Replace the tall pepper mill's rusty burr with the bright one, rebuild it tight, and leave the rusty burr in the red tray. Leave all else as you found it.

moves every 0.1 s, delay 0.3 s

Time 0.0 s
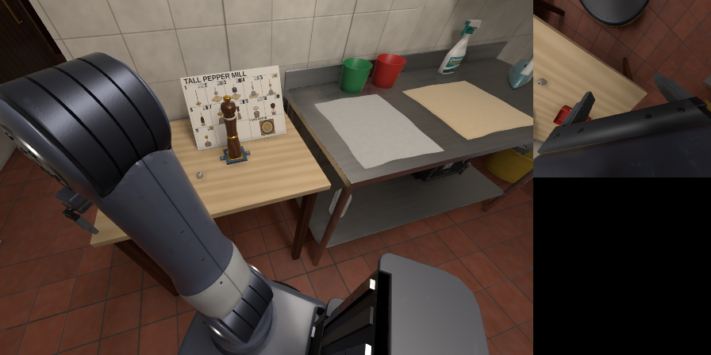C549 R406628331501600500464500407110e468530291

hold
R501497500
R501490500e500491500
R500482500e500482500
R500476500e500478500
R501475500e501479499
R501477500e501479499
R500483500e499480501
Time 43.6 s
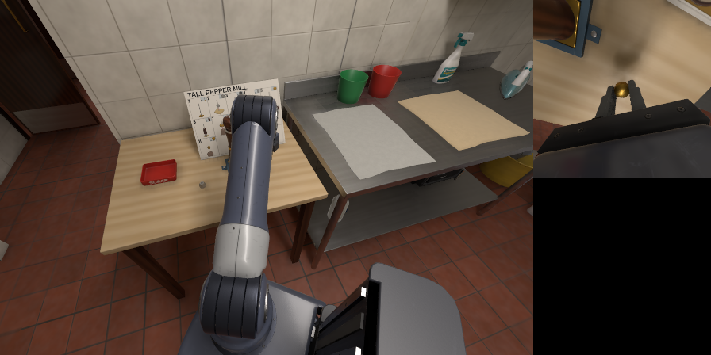C549 R507678425500600499558501581025e499572355

R500503499
R500500499
hold
hold
R500500499500500500517
hold
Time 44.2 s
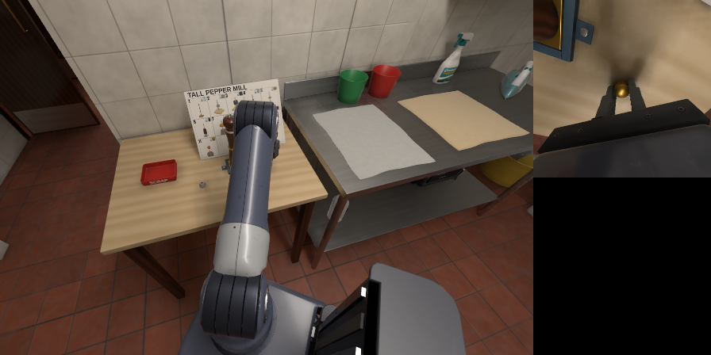C549 R508685425500600500559500581025e499577357

hold
hold
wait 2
R499494499
R499484499
R497472499501501501500
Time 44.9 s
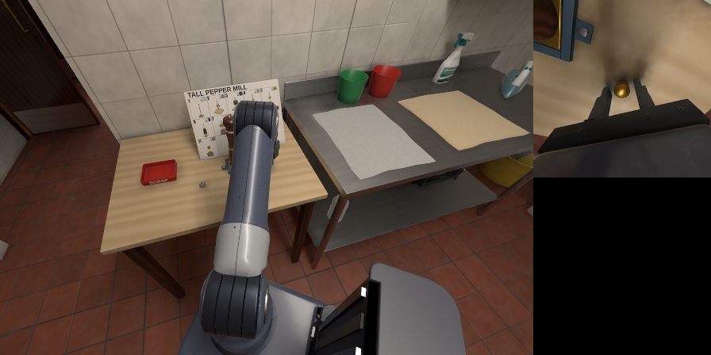C549 R508685425500600500559500581042e499577357

R494463498503502504500
R487457497506503508532
R478454496510505513500
R473453496512507516500
R472452496513507517500
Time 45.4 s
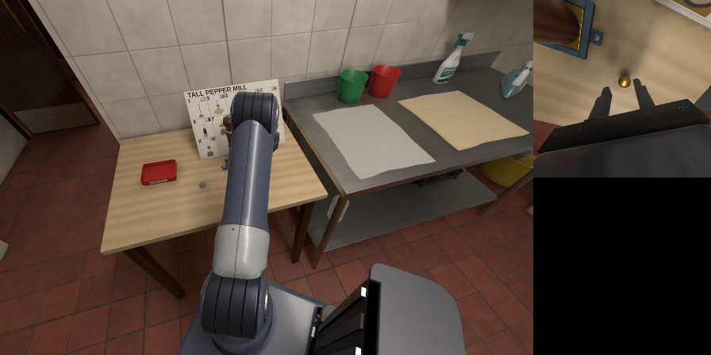C549 R506672425496600503561500579043e499570353

R472452496514507516500
R473452496515507515500
R473452496515507515500
R474452496515507515500
R478458497513505513500
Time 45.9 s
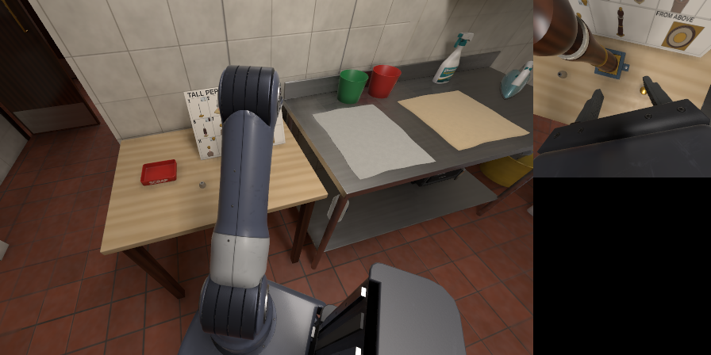C549 R491646423470591530571500571074e498550337

R483468497510504509500
R489480498507503506500
hold
R499499500
hold
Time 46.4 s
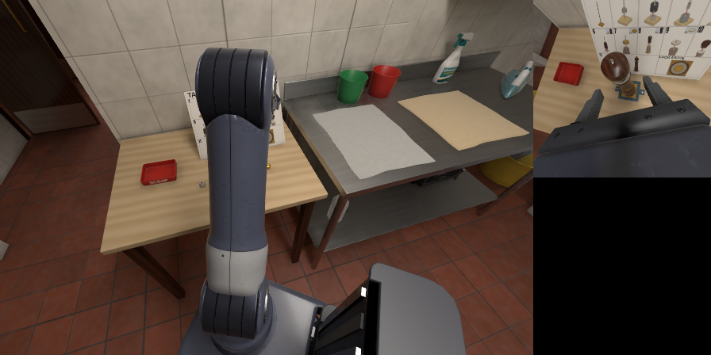C549 R479624422457572554578500563074e496538321

hold
hold
hold
R500500500
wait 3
R493504506
R487509514
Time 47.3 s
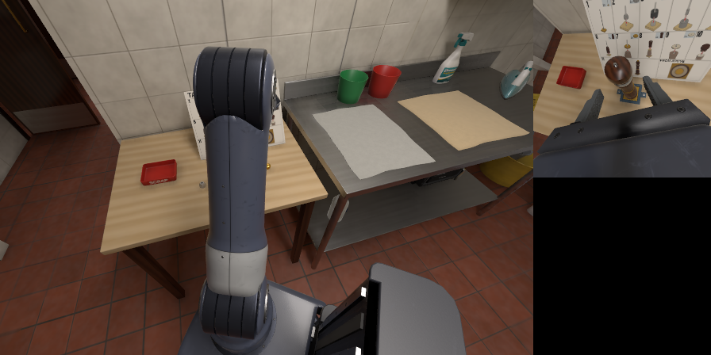C549 R479624422456571555578500562074e496537319

R484512518
R483511518
R487508513
R493504507501500500500
R497501502
